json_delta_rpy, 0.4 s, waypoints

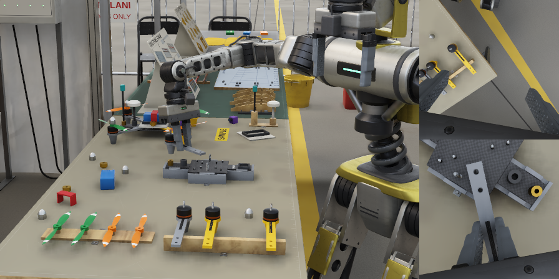R 293 -453 62, -1 21 -98, 100 8 0, 18. L 358 187 374, 0 0 -100, 0 100 0, 110. Base. Camera 1303 1077 619, -56 -78 -28, -81 58 0

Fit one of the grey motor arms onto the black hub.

{"right": {"position": {"x": -0.7, "y": 4.4, "z": -12.4}, "rotation": {"roll": -0.3, "pitch": -0.4, "yaw": 0.4}, "grip": 0.00}, "left": {"position": {"x": -0.1, "y": 0.1, "z": 0.1}}, "base": {"forward": -0.1, "left": 0.0, "turn_left": 0.0}}
